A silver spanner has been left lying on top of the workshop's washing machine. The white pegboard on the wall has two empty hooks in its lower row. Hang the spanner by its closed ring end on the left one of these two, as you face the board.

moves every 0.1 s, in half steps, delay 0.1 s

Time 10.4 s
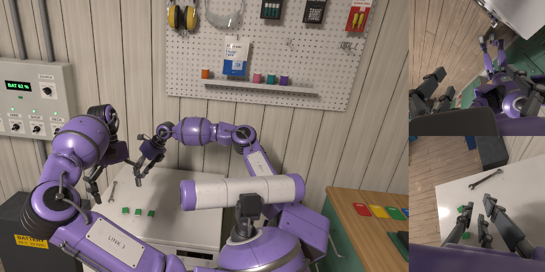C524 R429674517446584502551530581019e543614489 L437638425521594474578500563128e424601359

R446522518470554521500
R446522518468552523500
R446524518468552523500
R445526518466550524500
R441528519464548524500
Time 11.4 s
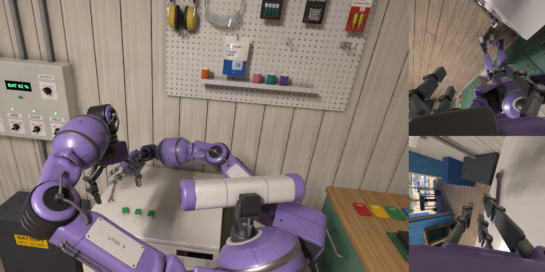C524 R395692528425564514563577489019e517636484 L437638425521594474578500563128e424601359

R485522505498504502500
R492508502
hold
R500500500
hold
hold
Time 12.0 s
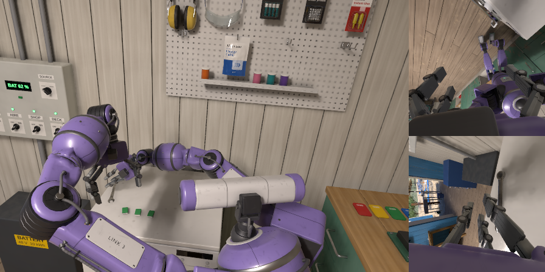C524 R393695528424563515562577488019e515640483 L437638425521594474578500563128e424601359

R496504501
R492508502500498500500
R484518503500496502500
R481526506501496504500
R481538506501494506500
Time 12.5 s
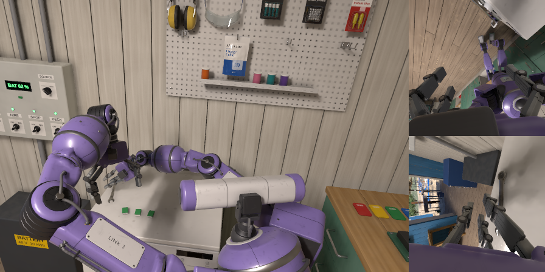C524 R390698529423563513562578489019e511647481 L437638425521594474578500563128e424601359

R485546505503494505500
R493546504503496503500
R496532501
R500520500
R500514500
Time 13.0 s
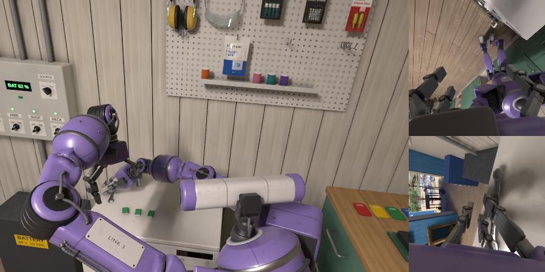C524 R388708530421560511560580492019e508657479 L437638425521594474578500563128e424601359

R500508500
R498508500
hold
hold
hold
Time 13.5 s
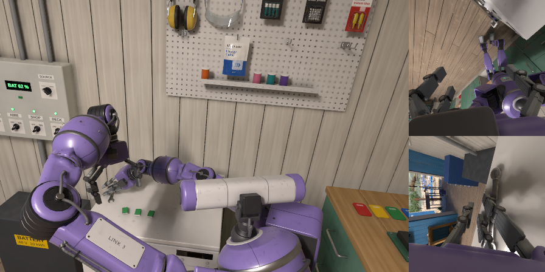C524 R388709530421560512559580492018e508658479 L437638425521594474578500563128e424601359

R502504500
R504504499
R508500500
R512498499
R521498502
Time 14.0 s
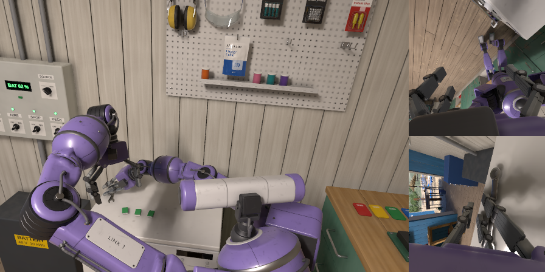C524 R390709530421560512559580492018e511656482 L437638425522594474578499563128e424601359

R527500500
R531500500
R533500499
R537502500
R541502501
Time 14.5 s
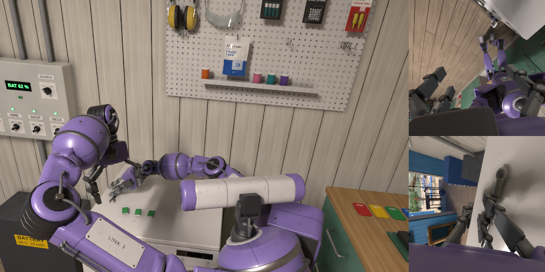C524 R397709530421560512559580492018e519650488 L437638425522594474578499563128e424601359

R545502501
R549502502498498498500
R553502501497496495500
R558502502498496490500
R562502503499496484500
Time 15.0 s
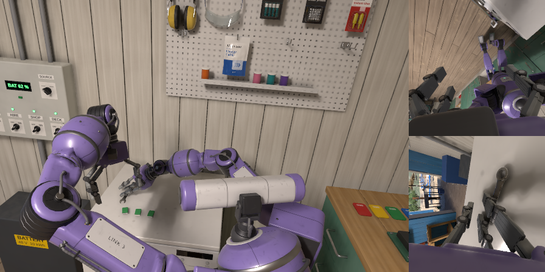C524 R411709530422562510561579492018e531642494 L437638425522594474578499563128e424601359

R564500503497494478500
R566500502497494474500
R566500502497494474500
R566502502498496474500e511462496
R564502501498496474500e509462492
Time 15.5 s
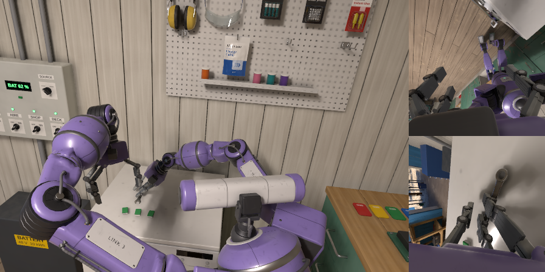C524 R429709531436577506576564494018e540632495 L437638425522594474578499563128e424601359

R564502501498496474500
R566504502498496474500
R564504503497498476500e523490503
R560502502498498480500e528498508
R549504502499500486500e531502510
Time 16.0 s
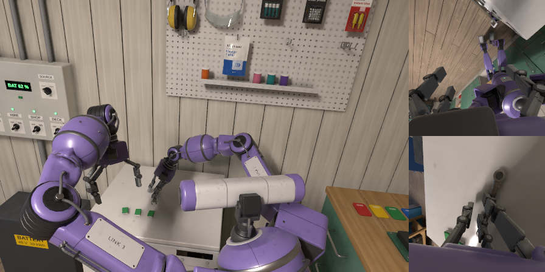C524 R448709531456590502590544496018e546625495 L437638425522594474578499563128e424601359

R537502502e530496506
R527502500
R516502501500498498500
hold
hold
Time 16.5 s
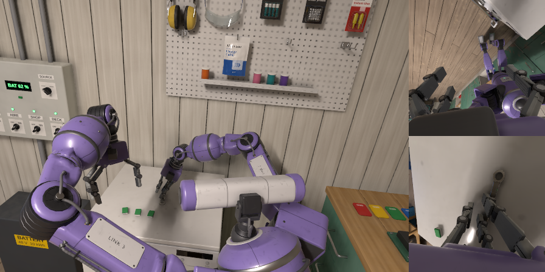C524 R455709531459591502591541496018e551624496 L437638425521594474578499563128e424601359

hold
R500498500
R500494500
R500486500
R500478500501502496515
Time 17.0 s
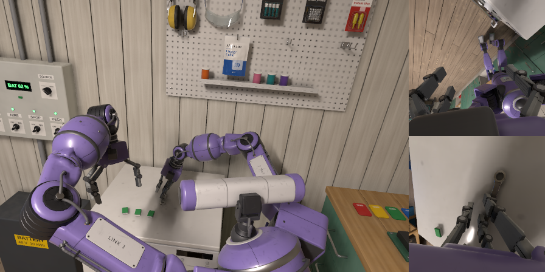C524 R455708531459591502591541496019e551624496 L437638425521594474578500563128e424601359

R502472502499502486500e480492492
R504474501498500474500e463498488
R513488503499500467500e452502486
R517502504499502465500
R517514503497502466500
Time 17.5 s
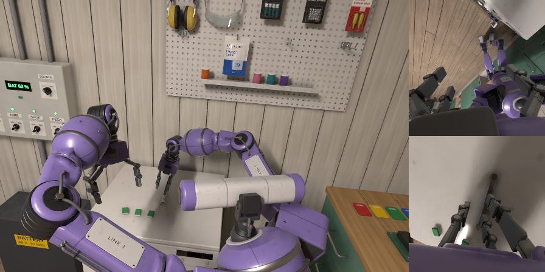C524 R458703532482598502598518494033e541623493 L437638425521594474578500563128e424601359

R511522502497502468500
R504530501499500476500
R502532500501500485500
R502526502
R502516502
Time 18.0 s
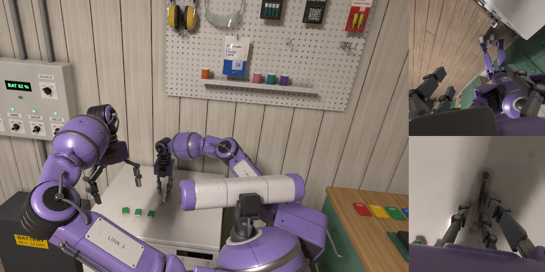C524 R459710532500600500600500493033e530629490 L437638425521594474578500563128e424601359

R502512500
R500514500
hold
hold
R500510500
R500506500500500500490
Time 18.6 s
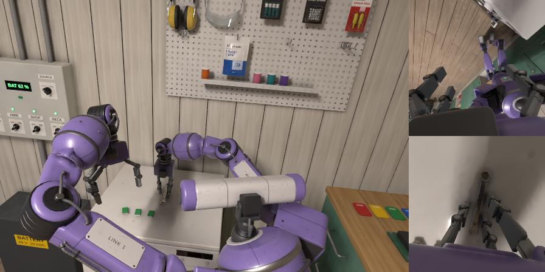C524 R459710532500600500600500493033e529629490 L437638425521594474578499563128e424601359

R500506500500500500490
R500506500502500500490
hold
R500506500500500500476
hold
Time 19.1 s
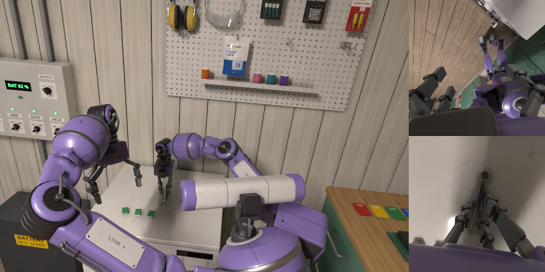C524 R459710532500600501600500493022e529629490 L437638425521594474578500563128e424601359

R500504500
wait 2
R500500500
R500496500
R500488500
R500474500
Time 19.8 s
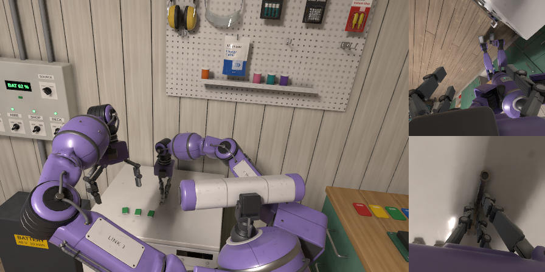C524 R459710532500600500600500493013e529629490 L437638425521594474578500563128e424601359

R500456498
R503442495
R516426488506496499500e532454497
R527416484514494497500e553446501
R540418485518492498500e568446504
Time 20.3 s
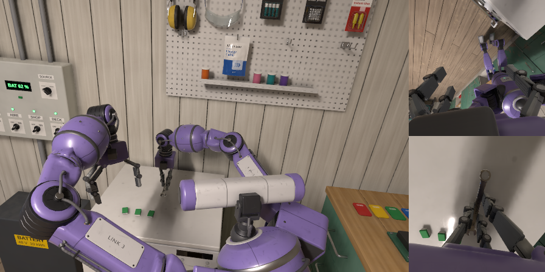C524 R461695531501600504600500495013e533622489 L437638425522594474578499563128e424601359

R550430493520492496500e571460507
R546446503516494497500e558470504
R537462509512496497500e541480501
R525478511e525492503
R514486509502498498500e513502503
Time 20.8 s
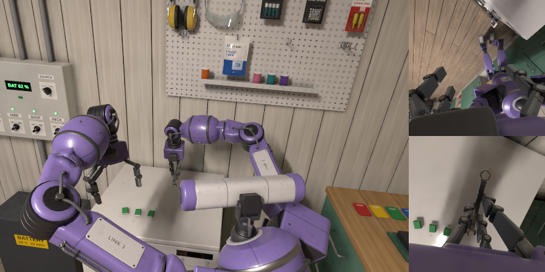C524 R473679530502598519600498501013e550611490 L437638425522594474578499563128e424601359

R507494505
hold
hold
hold
R500496500 L500498500
R500490500e505500505 L500490500e504488499
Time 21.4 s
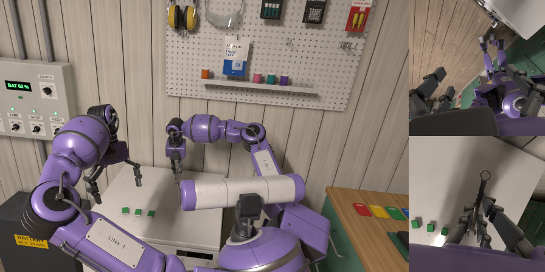C524 R474678531503598520600497501013e552611490 L437638425521594474578500563128e424601359

R500478500e506496507 L500480498e506476499
R502470500e505488503 L502470500e506470499
R500462500500500502500e504480501 L502464500e506464501
R500456500e504474499 L500456500e508458498
R500448500e502470498 L500450498e510454500
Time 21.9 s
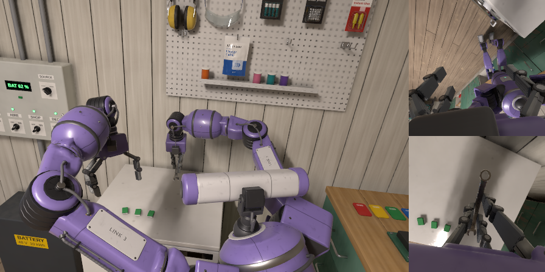C524 R474670531502598520600498501013e553609491 L437630425522594474578499563128e425594359

R500450498e500470498 L502452498500500502500e508456500
R500456500e500470498 L500458500e508456500
R500460500502500500500e499468496 L500460500e508456500
R500460500e499468496 L500460500e508458500
R500460500e499468496 L500460500e506460499
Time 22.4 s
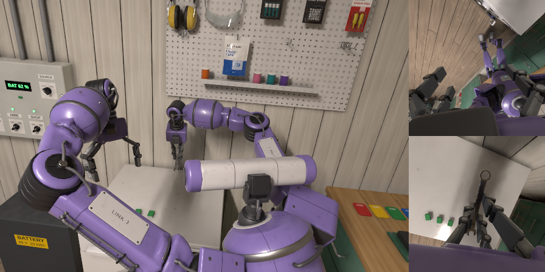C524 R474657531502598521600498501013e553600491 L438617424521594474578500563128e428582359

R500458500e499466496 L500458500e506458499
R500456500e499464494 L500456500e508456498
R500458500e499464494 L502458500e508456498
R500456500e499464494 L502458500e508456498
R500452498e498460492 L500454500e508456498
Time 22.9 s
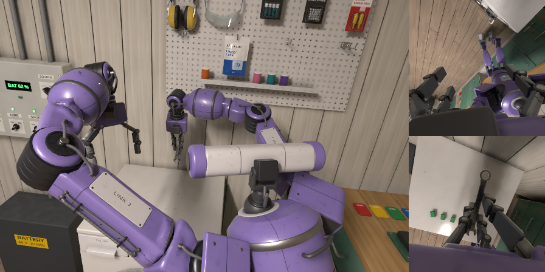C524 R474645531502598521600498501013e552591489 L438605424521594474578500563128e430570359

R500452498e498458492 L500454498e507454496
R500454500e498458490 L500454498e507454496
R500450500500500502500e497456488 L502452500502500502500e510452498
R500454500e499460488 L502456500e510456498
R502462500e498466490 L502464498e508462498
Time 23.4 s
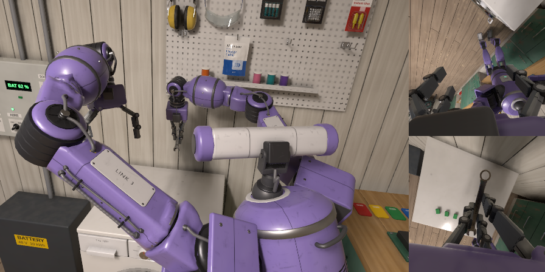C524 R474630531501598521600499501013e551577486 L438591424520595475578500563128e433555358

R502464500502500500500e496468489 L500464498e508462500
R500460500e495464485 L500462500e510460500
R500462500e492464483 L500464500e510460500
R500462498e490466480 L500464500e513458501
R500460498e487466476 L500460500e519454502
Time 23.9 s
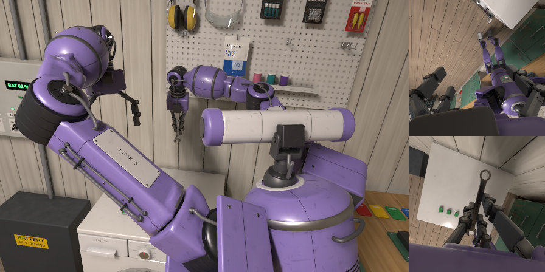C524 R474621531501598521600499501013e550570483 L438582424520595475578500563128e435546358

R500466500e484470473 L500464500e521456504
R500478500e479480468 L498474502e524458505
R498486502500500500500e474488465 L497484505498500498500e526462507
R498500502498500498500 L495496505e520478508
R498514502 L495508505
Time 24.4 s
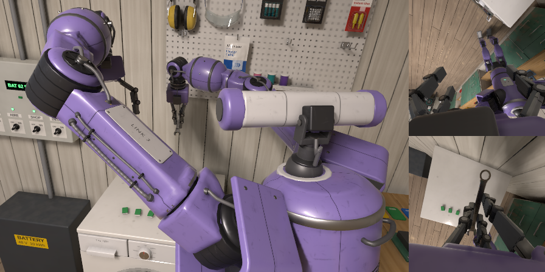C524 R474614531501598521600498501013e545563475 L438574424521594474578500563128e441534359

R498514502500500498500
hold
R502482498
L505496493500500500500
R503494497
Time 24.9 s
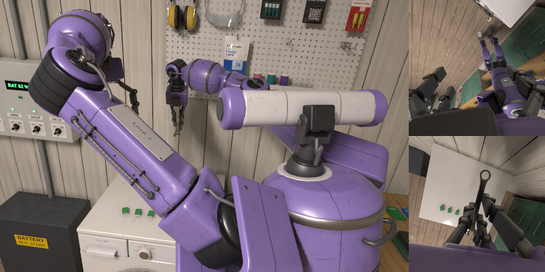C524 R474616531502598520600498501013e543564474 L437575425521594474578500563128e442534360

R506492501
R516484497 L498498502
R531468491
R546452484504498499500
R562440483508496498500
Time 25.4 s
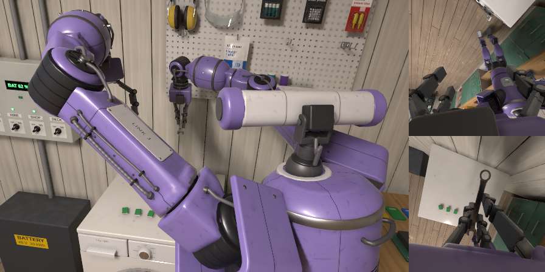C524 R480610529502598522600497502013e553559476 L437575425522594474578500563128e442534360

R572434483512496497500
R578428483516494497500
R580426483519492494500
R582424482521490493500
R581424485523490493500
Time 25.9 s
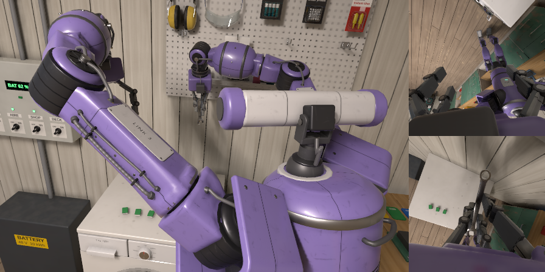C524 R499593525503593536600494507013e574548477 L437575425522594474578500563128e442534360

R581424489523492491500
R582426491523492491500
R580426493523492491500
R583424495523492491500e572482474
R583424495523494491500e570486475
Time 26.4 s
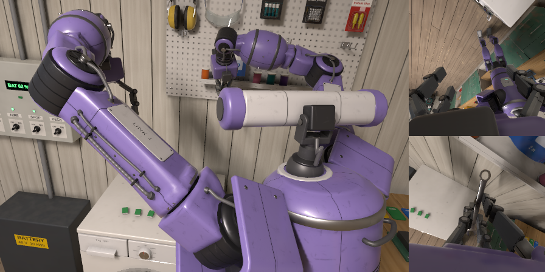C524 R521573522505582556598484514013e597541473 L437575425522594474578500563128e442534360

R583424495523494491500e568492475
R582428499522494489500e565500478
R580422501524494489500e564502476
R580424501522494489500e560506477
R582428503520494490500e559514479
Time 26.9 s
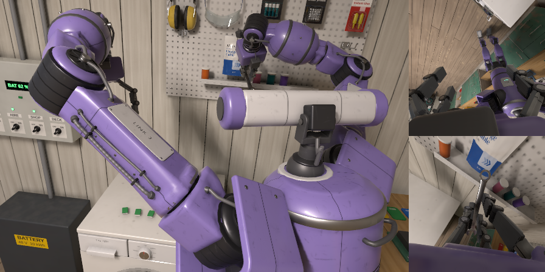C524 R546551522508566575595471515013e619540465 L437575425522594474578500563128e442534360

R580426503519496492500e553512478
R575434504515498495500
R562444505509498496500
R548456506505500497500
R531468503
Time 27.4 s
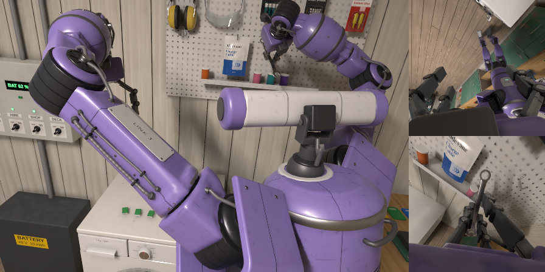C524 R564535523508557582593465515013e630543461 L437575425521594474578500563128e442534360

R519482502
hold
R502498500
hold
hold
R504498501
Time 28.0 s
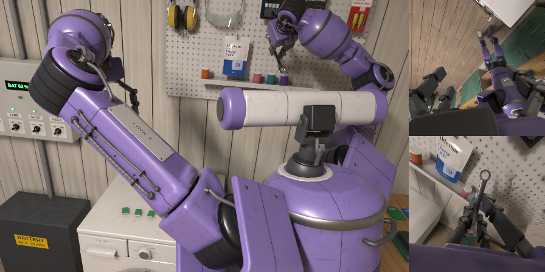C524 R568532523509556583593465514013e631544460 L437575425521594474578500563128e442534360

R511496504
R520494508496500501500
R531492510490500502500
R542488514482500502500
R548486516478500503500
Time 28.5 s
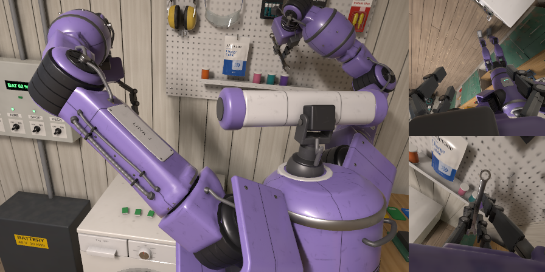C524 R573530525508560579593467516013e633545460 L437575425521594474578500563128e442534360

R553486517476500503500
R553488517478500503500
R544488513484502501500
R533490511490502500500
R522492508494500499500
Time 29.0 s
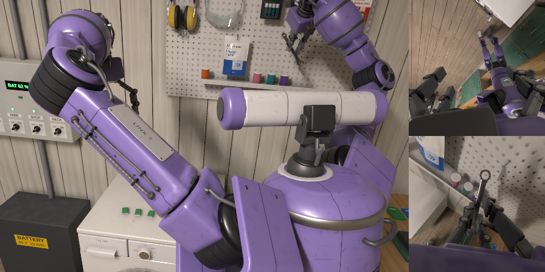C524 R587526530506576565594473522013e631542460 L437575425521594474578500563128e442534360

R513496503
R506498501
hold
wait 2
R502500502
R505498505
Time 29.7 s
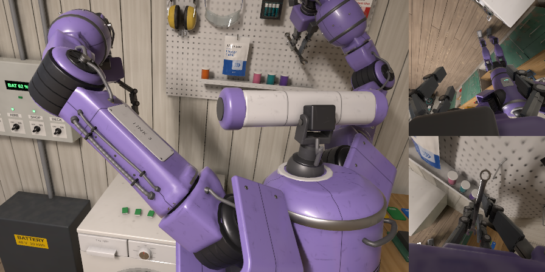C524 R589526531506576564594473523013e631542459 L437575425521594474578500563128e442534360

R512498510e503496495
R517500513
R519500514
R520502516
R520504518500502500500
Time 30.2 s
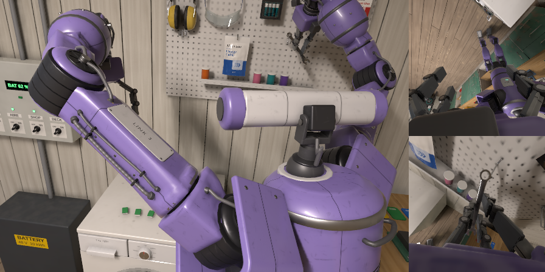C524 R592526533506576564594473523013e631542459 L437575425521594474578500563128e442534360

R518506517
R511510514
R507514513
R504516511
R502516510
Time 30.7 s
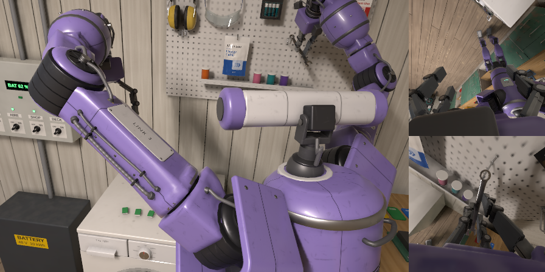C524 R596528538507576564594473522013e633544459 L437575425521594474578500563128e442534360

R500516508502500500500
R500518508506500499500
R502518510510500498500
R502516510514500499500
R502514510516500499500
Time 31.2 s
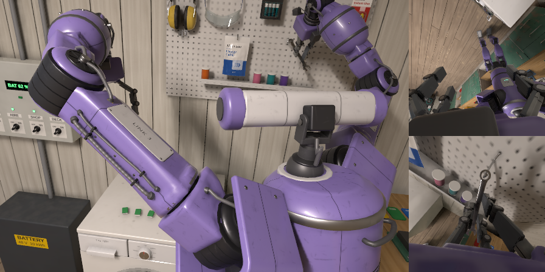C524 R597534541508573568593471520013e637549459 L437575425521594474578500563128e442534360

R502516510518498498500
R502516510522500497500
R501516512526500498500
R501516514528500498500
R501516516528500496500
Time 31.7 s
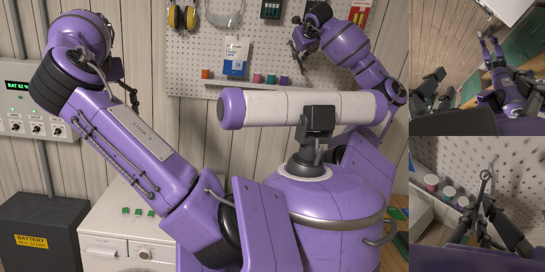C524 R597537544509558581593466514013e644556457 L437575425521594474578500563128e442534360

R502514518530498496500
R503514522532498497500
R503512526532500497500
R504510528530500498500
R503510532530500498500
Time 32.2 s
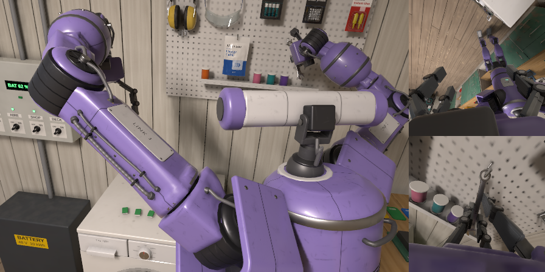C524 R598541549511532594592460503013e652565452 L437575425521594474578500563128e442534360

R503508534532500497500
R504508536532500495500
R504506536530500498500
R500508531523498503500
R495508524515498511500
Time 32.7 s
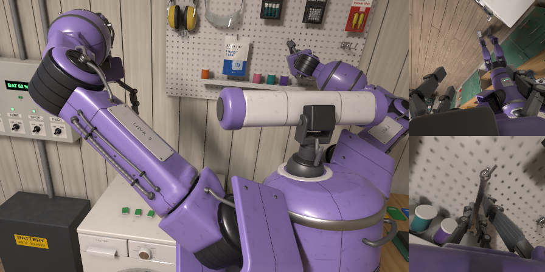C524 R599544559511503599591459491013e655568449 L437575425521594474578500563128e442534360

R488506513509500523500
R483506506506500529500
R480506500503500532500
R479506498499500533500
R481504498498500529500
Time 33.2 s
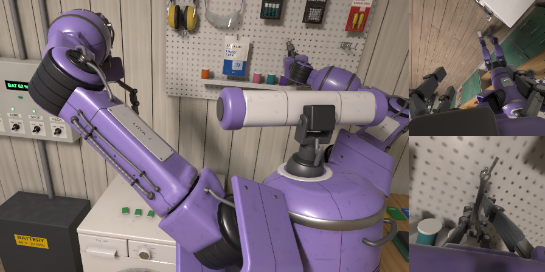C524 R595546562511497599597480489013e654567451 L437575425521594474578500563128e442534360

R485502499497500523500
R490500500497500517500
R494500499500500510500
hold
hold
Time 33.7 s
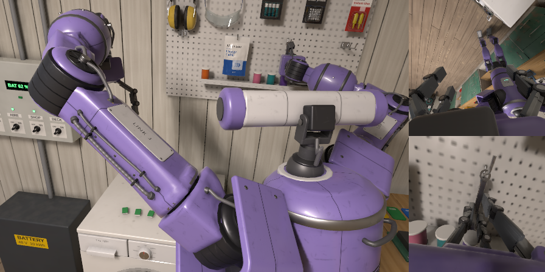C524 R592546562511501599599499489013e651565453 L437575425521594474578500563128e442534360

hold
R500500500500500500537
hold
hold
hold
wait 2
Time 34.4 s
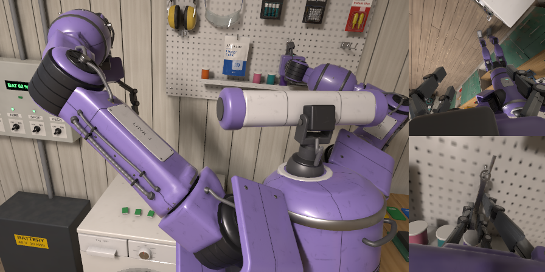C524 R592546562511500599599500489022e651565453 L437575425521594474578500563128e442534360

hold
hold
R499500496
R500500490
R499500476
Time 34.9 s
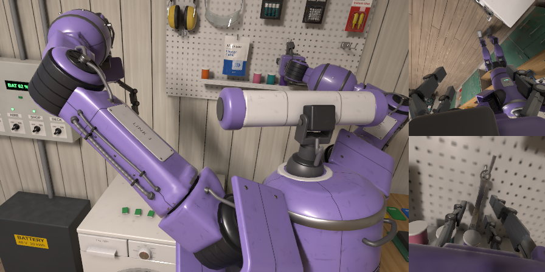C524 R591546562511500599599500489050e652566453 L437575425521594474578500563128e442534360

R496498462
R495496446e516518488
R491496430e518526488
R490494422e516520486
R491494420
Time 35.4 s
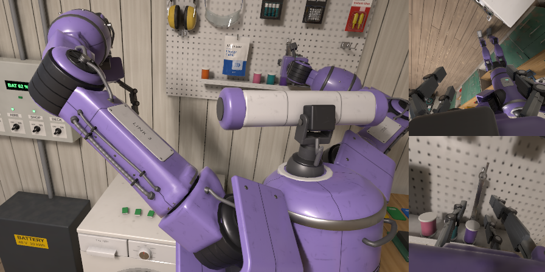C524 R590546547511500599599500489050e656570449 L437575425521594474578500563128e442534360

R493494428498500500500
R493492440
R495494456
R497496474
R499500488
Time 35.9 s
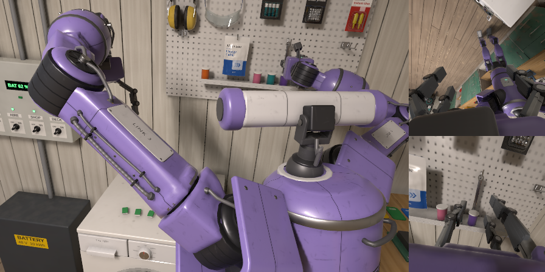C524 R588544531511501599599500489050e658572447 L437575425521594474578500563128e441534360

R499500496
hold
hold
hold
hold
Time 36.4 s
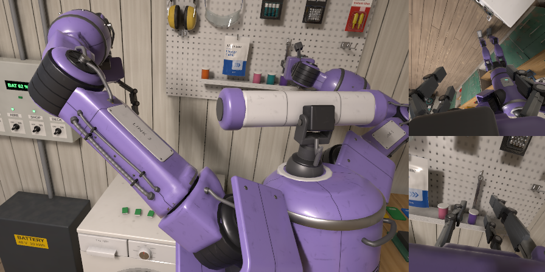C524 R588544530511501599599500489050e658572447 L437575425521594474578500563128e441534360

hold
hold
hold
hold
hold
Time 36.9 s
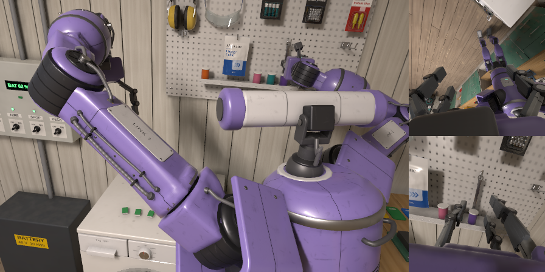C524 R588544530511501599599500489050e658572447 L437575425521594474578500563128e441534360

done
